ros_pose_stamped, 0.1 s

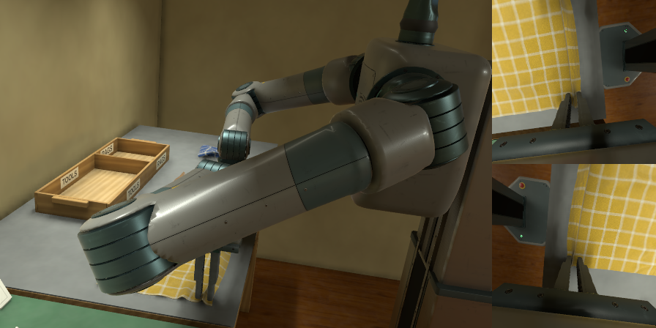R 385 -154 14, 0 0 -100, 100 0 0, 14. L 387 82 14, 0 0 -100, -100 1 0, 14. Base. Camera 253 895 604, 9 -94 -34, -99 -13 10
right_pose: {position: {x: 0.3851, y: -0.1541, z: 0.0140}, orientation: {x: -0.709, y: -0.706, z: 0.001, w: 0.001}}
right_gripper: {position: 0.0143}
left_pose: {position: {x: 0.3875, y: 0.0822, z: 0.0136}, orientation: {x: 0.705, y: -0.710, z: 0.000, w: 0.001}}
left_gripper: {position: 0.0142}
base: {forward: 0.0000, left: 0.0000, turn_left: 0.000}

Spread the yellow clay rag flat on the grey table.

right_pose: {position: {x: 0.3803, y: -0.1538, z: 0.0129}, orientation: {x: -0.708, y: -0.706, z: 0.000, w: 0.002}}
right_gripper: {position: 0.0154}
left_pose: {position: {x: 0.3817, y: 0.0821, z: 0.0119}, orientation: {x: 0.704, y: -0.710, z: -0.001, w: -0.001}}
left_gripper: {position: 0.0180}
base: {forward: 0.0001, left: 0.0001, turn_left: 0.000}
